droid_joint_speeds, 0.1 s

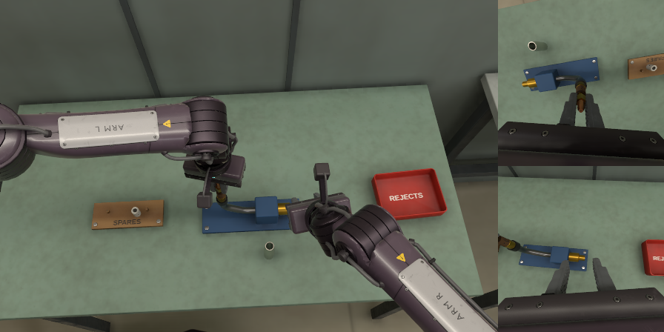R joints 94 74 -106 124 -47 -20 -72, 501 -226 215, 52 22 -82, 40 -92 1, 37. L joints 101 1 -108 75 -75 15 164, 502 -40 208, 0 0 -100, 1 100 0, 13. Torso joints 803. Base. Camera 172 -189 1052, 42 10 -90, 20 -98 -2

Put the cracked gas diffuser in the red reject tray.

[-0.01, 0.00, -0.01, 0.01, 0.01, -0.01, -0.01, 0.67, 0.54, 0.11, -0.42, 0.38, 0.32, 0.39, 0.07, 1.00, 0.005, 0.000, 0.000, 0.00]
